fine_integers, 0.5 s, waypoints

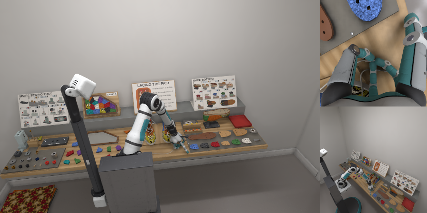R 440 -367 5, 5 -31 -95, -15 94 -32, 4, tips 0 -10 132, 97 -32 141, 7 8 132, -7 7 132, -98 -32 140. Base. Camera -838 -131 1203, 85 -6 -53, -10 -99 -5
44044,-36657,454,-2498,30706,-4977,429,0,-1024,13229,9734,-3172,14079,665,792,13215,-684,710,13236,-9808,-3167,13985,0,0,0

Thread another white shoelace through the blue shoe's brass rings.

44034,-36648,405,-2499,30716,-4989,1502,0,-1506,13221,11252,-3660,12954,837,1128,13229,-975,1441,13313,-11272,-3667,12933,-1,12,-1
